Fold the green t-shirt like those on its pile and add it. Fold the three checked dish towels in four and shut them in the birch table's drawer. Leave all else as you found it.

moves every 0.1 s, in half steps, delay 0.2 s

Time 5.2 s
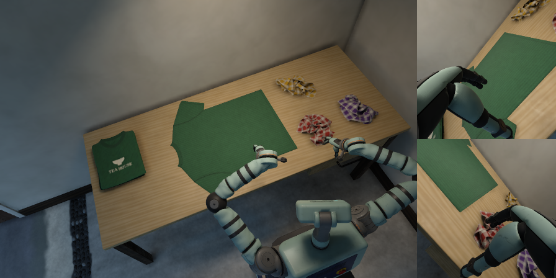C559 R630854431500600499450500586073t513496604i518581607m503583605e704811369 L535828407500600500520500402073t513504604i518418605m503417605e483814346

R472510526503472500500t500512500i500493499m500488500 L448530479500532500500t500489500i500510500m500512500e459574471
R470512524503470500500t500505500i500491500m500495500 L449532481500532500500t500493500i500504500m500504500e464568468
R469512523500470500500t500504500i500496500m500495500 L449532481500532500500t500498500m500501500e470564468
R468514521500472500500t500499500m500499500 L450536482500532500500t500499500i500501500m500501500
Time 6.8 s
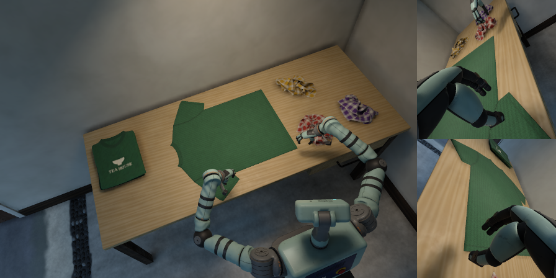C559 R604872452500600500401501514042t513512604i518566605m504567605e676846400 L498863394501600500430501429041t513487604i518433605m504433605e467861321

R465538516501468499500 L476560479500528503500
R465540513500468500500 L479564479501526501500e515540487
R468540513500468500500 L481564479500526500500e518538490
R473540510501468499500 L487558482499528501500e516528496
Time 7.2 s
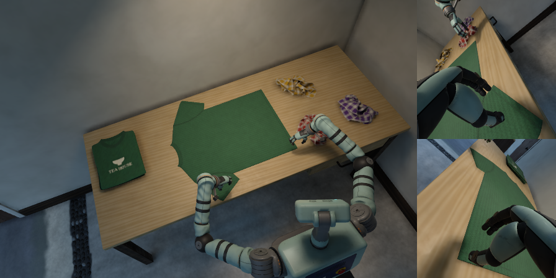C559 R597881456500600499401500489042t513512604i518566605m504567605e663851405 L492877391500600501416501445042t513487604i518433605m504433605e469869316

R482538507503470500500 L490552485499526501500
R490534501501478501500 L494542492500520500500
R496526499500486500500 L499532496500512500500
R500524497501492499500 L503526497500506500500
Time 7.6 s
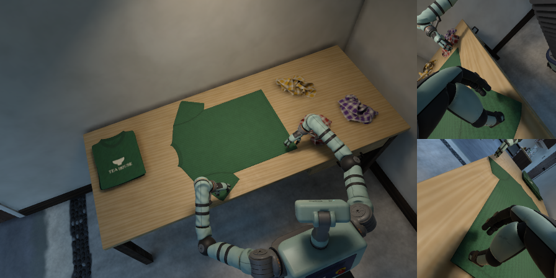C559 R592890458500600500405500468042t513512604i518566605m504567605e651853406 L489890388501600500408501462042t513487604i518433605m504433605e471874315

R503520497 L501520499
R503510497 L500510497
R500500497
hold
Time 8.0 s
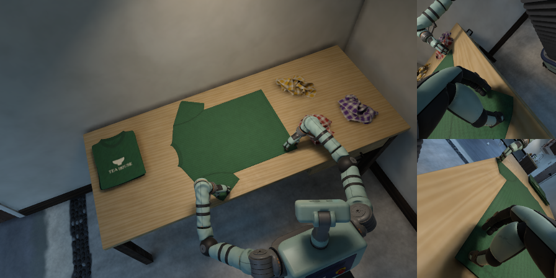C559 R592894458500600500407500464042t513512604i518566605m504567605e649855406 L489895388501600500407501464042t513487604i518433605m504433605e473876314

hold
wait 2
R503494497 L501494499
R504492496 L503492497
hold
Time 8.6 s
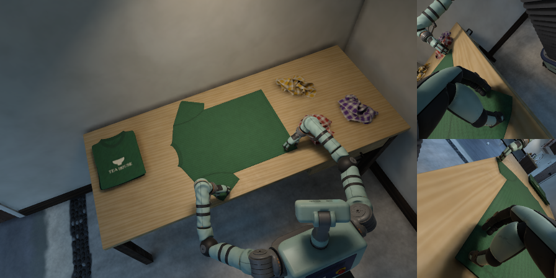C559 R592894458500600500407500464042t513512604i518566605m504567605e649855406 L489894388501600500407501464042t513487604i518433605m504433605e473876314

hold
hold
R500502497 L499502499
R500508497 L499508499
R503508497 L501508499
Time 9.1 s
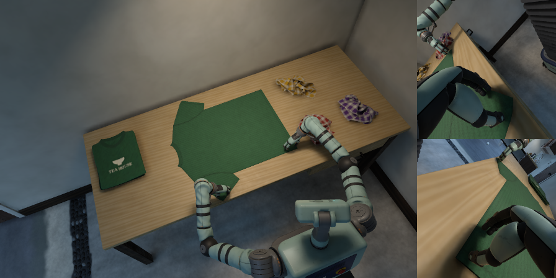C559 R592894458500600500407500464042t513512604i518566605m504567605e650855406 L490894388501600500407501464042t513487604i518433605m504433605e473876314

R503506497 L501506499
R503504497 L500504497
R503504497 L500502497
R501502499 L501502499
